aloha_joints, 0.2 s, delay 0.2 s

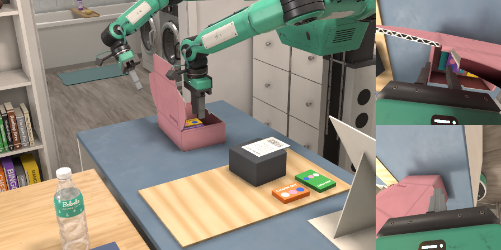R joints 90 36 -108 69 -48 69 -152, 678 -185 136, -20 52 -83, -17 -85 -49, 0. L joints 100 26 -119 97 97 -65 66, 583 101 114, 0 0 -100, -4 -100 0, 36. Torso joints 685. Base. Camera 1187 1379 676, -37 -84 -39, -90 42 -5
[1.747, 0.445, -2.074, 1.699, 1.686, -1.128, 1.148, 0.33, 1.570, 0.621, -1.890, 1.210, -0.833, 1.209, -2.658, 0.00, 0.685, 0.000, 0.000, 0.000]

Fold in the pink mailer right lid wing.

[1.656, 0.441, -2.115, 1.610, 1.636, -1.058, 1.089, 0.00, 1.572, 0.622, -1.890, 1.213, -0.833, 1.209, -2.656, 0.00, 0.684, 0.000, 0.000, 0.000]
